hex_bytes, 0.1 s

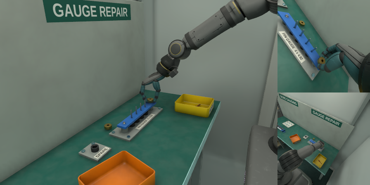R 36 290 706, 1 100 -1, -96 2 30, 18, tips 11 24 104, 20 55 105, 5 55 105. Base. Camera 1142, -1 35 94, 100 3 0

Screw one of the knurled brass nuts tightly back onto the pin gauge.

8058007FD8038049C2F2B800800800800800800800800800800800800
